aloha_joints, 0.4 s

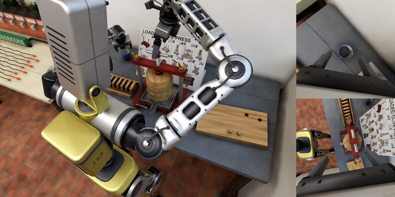R joints 119 26 -82 89 -55 96 -29, 391 -35 475, -5 26 -96, 99 17 -1, 110. L joints 66 41 -71 55 53 -68 -118, 615 418 109, 31 26 -91, 70 -71 3, 84. Torso joints 443. Base. Camera -130 -393 999, 44 39 -81, 56 -82 -9
[1.147, 0.721, -1.234, 0.966, 0.929, -1.188, -2.051, 0.76, 2.074, 0.457, -1.440, 1.557, -0.958, 1.673, -0.499, 1.00, 0.443, 0.000, 0.000, 0.000]

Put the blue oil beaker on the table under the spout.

[1.138, 0.676, -1.258, 0.870, 0.883, -1.089, -2.133, 0.76, 2.073, 0.457, -1.440, 1.557, -0.958, 1.673, -0.499, 1.00, 0.443, 0.000, 0.000, 0.000]
